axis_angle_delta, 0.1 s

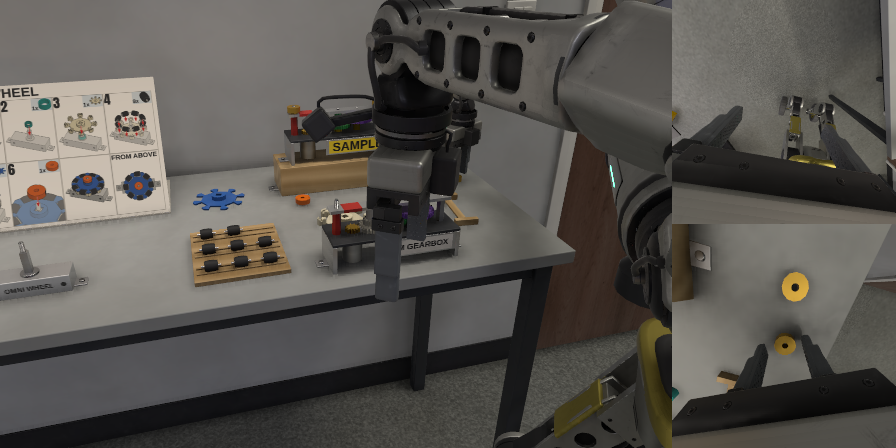R 378 -566 28, 0 0 -100, -46 -89 0, 48. L 317 251 257, 0 0 -100, 0 -100 0, 110. Base. Camera 214 725 542, 31 -83 -46, -94 -34 0

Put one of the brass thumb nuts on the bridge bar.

right position: -0.1 -0.1 -1.2; rotation: -0.10 0.11 0.99 0.9
base: 0.0 0.0 0.0
